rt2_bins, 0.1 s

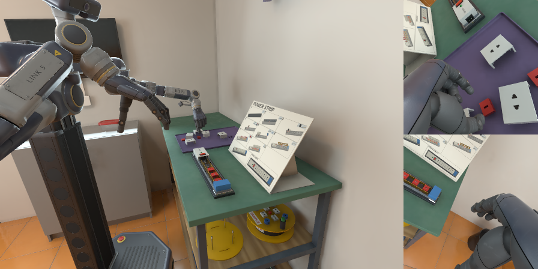R 322 -260 313, 0 0 -100, 98 17 0, 96, tips 15 -12 123, 21 106 124, 4 106 125, -13 107 122, -28 104 102. L 441 468 60, 1 0 -100, -26 97 0, 21, tips 15 -22 124, 15 -72 126, 7 -43 74, -10 -40 66, -21 -39 59. Base. Camera 484 -765 454, -2 95 -33, 100 0 -6

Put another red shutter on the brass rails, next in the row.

0 128 128 128 128 128 128 0 128 128 128 128 128 128 128 128 128 128 128 128 128 128 128 128 128 121 128 128 128 197 128 128 128 128 128 128 128 128 128 128 128 128 128 128 128 128 128 128
